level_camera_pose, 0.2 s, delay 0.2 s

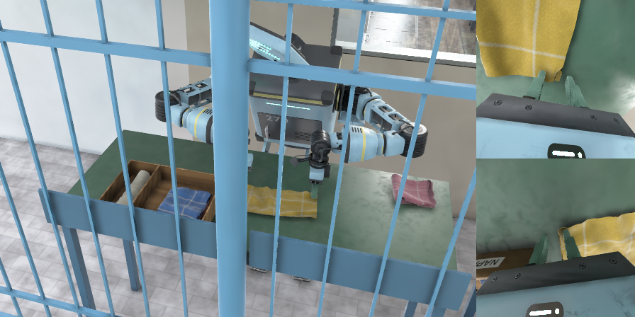R -3 1143 1472, 0 100 0, 98 0 -19, 30. L 279 1145 1422, -1 100 0, 19 0 98, 40. Base. Camera 1170, 0 58 82, 100 0 0
R499786618500600500598500481030 L570786606499600500519500598040 B500500500

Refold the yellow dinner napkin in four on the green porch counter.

R499783618 L570784605499600500519500598040
